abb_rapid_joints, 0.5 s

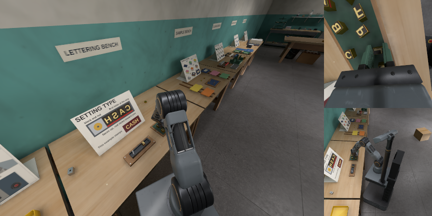R joints 7 40 108 -54 34 116, 514 -143 46, 10 -47 -88, -97 -22 1, 24. Torso joints 516. Base. Camera 17 131 731, 68 -31 -66, -42 -91 0
MoveAbsJ [7.1,40.0,107.9,-53.8,34.1,115.9], vmax, fine, tool0;
g_MoveTo 24.3;
Set_torso [515.7];
Set_base [0.0,0.0,0.0];

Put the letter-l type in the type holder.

MoveAbsJ [3.0,30.7,111.4,-47.6,39.0,110.2], vmax, fine, tool0;
g_MoveTo 15.3;
